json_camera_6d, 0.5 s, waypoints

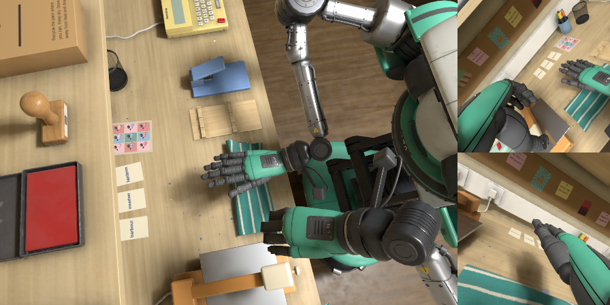R 27 89 840, -48 51 72, -87 -14 -48, 29, tips 58 103 74, 27 142 99, 5 152 104, -18 144 98, -41 121 87. L 119 135 596, -1 35 94, 99 14 -4, 60, tips 15 -10 124, 21 -84 125, 4 -84 125, -12 -85 122, -27 -87 110. Base. Camera 1651, 0 -35 -94
{"right": {"position": [0.027, 0.089, 0.840], "rotation": [0.145, 0.850, -0.506, -0.867, -0.137, -0.480], "gripper": 0.029, "thumb": [0.058, 0.103, 0.074], "index": [0.027, 0.142, 0.099], "middle": [0.005, 0.152, 0.104], "ring": [-0.018, 0.144, 0.098], "little": [-0.041, 0.121, 0.087]}, "left": {"position": [0.119, 0.135, 0.596], "rotation": [0.143, -0.929, 0.343, 0.990, 0.136, -0.043], "gripper": 0.060, "thumb": [0.015, -0.010, 0.124], "index": [0.021, -0.084, 0.125], "middle": [0.004, -0.084, 0.125], "ring": [-0.012, -0.085, 0.122], "little": [-0.027, -0.087, 0.110]}, "base": [0.000, 0.000, 0.000]}

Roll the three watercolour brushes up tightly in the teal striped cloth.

{"right": {"position": [0.028, 0.114, 0.918], "rotation": [0.124, 0.855, -0.503, -0.867, -0.154, -0.474], "gripper": 0.030, "thumb": [0.058, 0.104, 0.074], "index": [0.027, 0.145, 0.095], "middle": [0.005, 0.153, 0.102], "ring": [-0.017, 0.145, 0.097], "little": [-0.040, 0.122, 0.086]}, "left": {"position": [0.119, 0.135, 0.596], "rotation": [0.143, -0.929, 0.343, 0.990, 0.136, -0.043], "gripper": 0.060, "thumb": [0.015, -0.009, 0.124], "index": [0.021, -0.085, 0.125], "middle": [0.004, -0.084, 0.125], "ring": [-0.012, -0.085, 0.122], "little": [-0.027, -0.087, 0.110]}, "base": [0.000, 0.000, 0.000]}
